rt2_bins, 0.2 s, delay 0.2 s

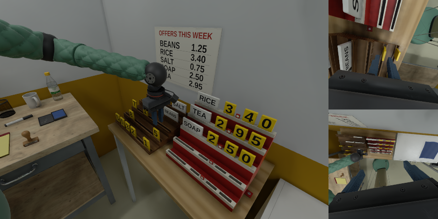R 653 -230 678, 0 0 -100, 0 -100 0, 110. L 630 46 92, 0 0 -100, -95 30 0, 22. Camera 199 -256 474, 72 45 -53, 51 -86 -3

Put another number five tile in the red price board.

0 129 128 128 128 128 128 0 128 129 123 128 128 128 204
